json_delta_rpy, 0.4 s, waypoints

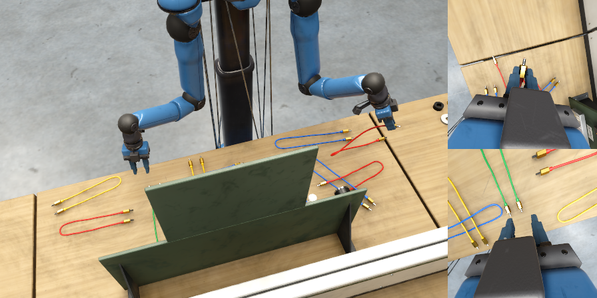R 295 -491 133, 26 -5 -96, -18 -98 0, 37. L 434 460 239, 25 42 -87, 91 -42 5, 15. Base. Camera 1215 -311 1473, -57 10 -82, 24 97 -6

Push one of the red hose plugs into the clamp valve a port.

{"right": {"position": {"x": 0.4, "y": 0.3, "z": -0.2}, "rotation": {"roll": -0.2, "pitch": 0.1, "yaw": 0.7}}, "left": {"position": {"x": 0.7, "y": 4.7, "z": 15.1}, "rotation": {"roll": 0.7, "pitch": 0.0, "yaw": -1.1}, "grip": 0.00}, "base": {"forward": 0.1, "left": 0.1, "turn_left": 0.0}}
